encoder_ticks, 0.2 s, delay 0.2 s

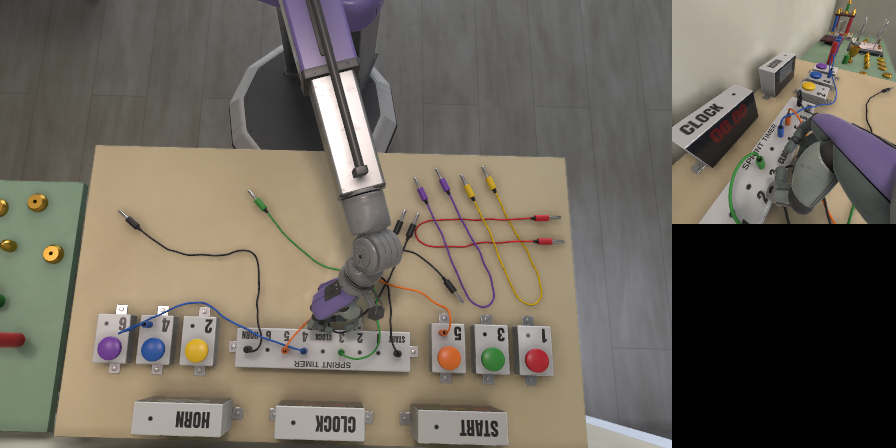R joints -38 78 173 -36 -60 126, 694 388 103, 37 41 -83, 48 -85 -21, 8, tips 18 29 104, 18 67 105, 6 36 87, -9 32 79, -18 32 70. Torso joints 699. Base. Camera 718 388 1120, -21 -9 -97, -38 92 0
1616,2938,173,1644,1367,3477,8,18,29,104,18,67,105,6,36,87,-9,32,79,-18,32,70,699,0,0,2048

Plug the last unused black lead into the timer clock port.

1664,2970,116,1845,1515,3063,8,18,28,104,18,67,105,6,36,86,-9,31,77,-17,32,71,699,0,0,2048
